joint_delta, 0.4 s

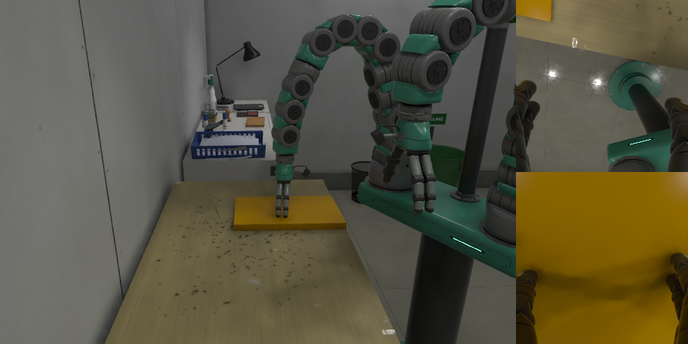R joints 19 6 3 34 -5 9 -66, 433 -330 27, 4 5 -100, 64 77 6, 126, tips 0 -76 146, 12 75 146, -12 75 146. L joints -12 2 7 23 -13 27 80, 500 180 281, 0 0 -100, -37 -93 0, 126, tips 0 75 146, 12 -74 147, -12 -73 146. Camera 1152 672 610, -49 -80 -35, -85 53 0

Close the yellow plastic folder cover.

R531504485497552499577500t500501500i500496502m500497502 Lt500499500i500501499m500500500
